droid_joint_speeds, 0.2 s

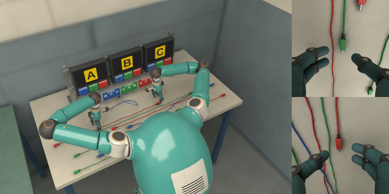R joints 104 71 -63 124 94 -99 77, 428 -195 878, 2 -11 -99, 100 0 2, 40, tips 0 -29 145, 12 28 147, -12 28 146. L joints 115 87 -80 131 97 -88 69, 405 254 875, 2 11 -99, -100 2 -1, 39, tips 0 28 145, 12 -28 146, -12 -28 146. Torso joints 371. Base. Camera -609 439 2087, 63 -33 -70, -48 -88 -2

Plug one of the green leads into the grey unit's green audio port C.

[-0.09, -0.03, -0.04, -0.02, -0.08, 0.08, -0.01, 0.76, 0.000, 0.027, 0.000, 0.000, -0.029, 0.000, 0.000, -0.028, -0.001, -0.08, -0.06, -0.03, 0.03, -0.11, 0.07, 0.08, 0.75, 0.000, -0.021, 0.000, 0.000, 0.025, 0.001, 0.000, 0.024, 0.000, 0.000, 0.000, 0.000, 0.00]
